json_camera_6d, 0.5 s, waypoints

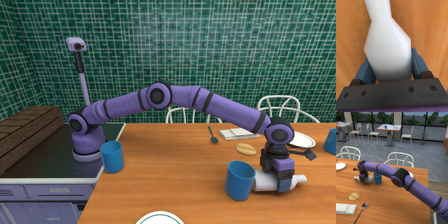R 378 239 564, 14 95 26, 5 26 -97, 65. Camera 476, 0 -91 -40
{"arm": {"position": [0.378, 0.239, 0.564], "rotation": [0.989, -0.148, 0.011, 0.049, 0.257, -0.965], "gripper": 0.065}}

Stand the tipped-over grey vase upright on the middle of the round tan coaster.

{"arm": {"position": [0.384, 0.218, 0.562], "rotation": [0.978, -0.206, -0.012, 0.039, 0.245, -0.969], "gripper": 0.055}}
